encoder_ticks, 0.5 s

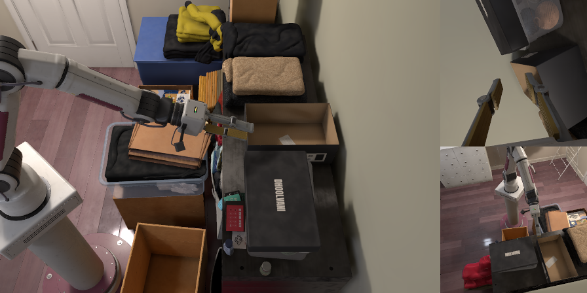R joints 36 20 112 35 -30 75, 539 -476 1136, 57 -77 -28, -1 33 -94, 45. Camera 15 -852 1958, 44 39 -81, 66 -75 0
2458,2278,3326,2445,1705,2898,45

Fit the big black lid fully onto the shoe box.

2347,2368,3334,2716,1359,2748,45
